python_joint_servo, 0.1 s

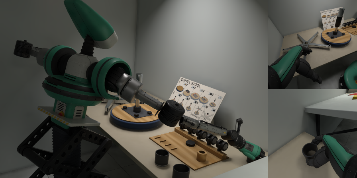R joints 54 57 -44 35 48 -18 89, 617 -712 45, 66 10 -74, 14 -99 -1, 53, tips 15 13 124, 24 81 125, 6 81 125, -10 40 60, -21 39 54. L joints 79 110 -79 88 147 -68 -45, 371 524 229, -15 -46 -88, -96 29 0, 96, tips 15 12 123, 21 -106 124, 4 -106 125, -12 -107 122, -28 -104 102. Torso joints 143. Base. Camera -778 -1106 761, 71 64 -29, 68 -73 5
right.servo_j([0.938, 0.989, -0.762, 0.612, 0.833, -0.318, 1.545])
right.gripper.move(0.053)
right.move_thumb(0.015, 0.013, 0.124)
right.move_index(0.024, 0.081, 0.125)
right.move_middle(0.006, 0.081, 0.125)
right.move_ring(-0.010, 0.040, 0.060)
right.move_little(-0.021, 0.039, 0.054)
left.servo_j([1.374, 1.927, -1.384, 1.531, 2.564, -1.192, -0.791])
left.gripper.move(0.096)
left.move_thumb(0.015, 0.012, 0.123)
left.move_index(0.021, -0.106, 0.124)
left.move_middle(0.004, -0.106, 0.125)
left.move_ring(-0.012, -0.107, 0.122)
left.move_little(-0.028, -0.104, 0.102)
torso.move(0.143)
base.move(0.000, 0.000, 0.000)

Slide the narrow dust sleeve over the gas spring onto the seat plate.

right.servo_j([0.930, 1.004, -0.755, 0.642, 0.817, -0.333, 1.568])
right.gripper.move(0.038)
right.move_thumb(0.017, 0.035, 0.120)
right.move_index(0.023, 0.068, 0.124)
right.move_middle(0.006, 0.071, 0.123)
right.move_ring(-0.010, 0.041, 0.058)
right.move_little(-0.021, 0.040, 0.053)
